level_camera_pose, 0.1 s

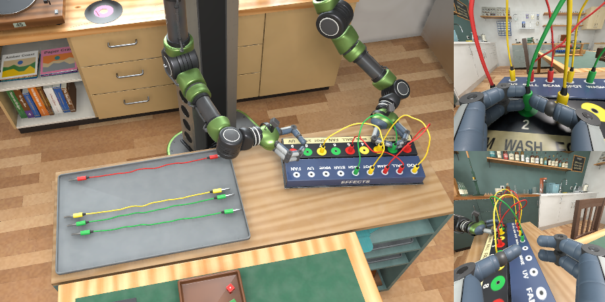R 235 1102 816, 96 14 -25, -24 -8 -97, 22, tips 0 -20 130, 12 19 131, -12 19 131. L 553 1206 888, 11 10 -99, -99 10 -10, 4, tips 0 8 125, 12 -13 130, -12 -13 130. Base. Camera 1269, 0 81 59, 100 0 0
R559776454596514475476492403022t500500500i500500500m500500500 L638801472511510401401510490004t500500500i500500500m500500500 B500500500

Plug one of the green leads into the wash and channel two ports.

L638802472511511401401509490000t500501500
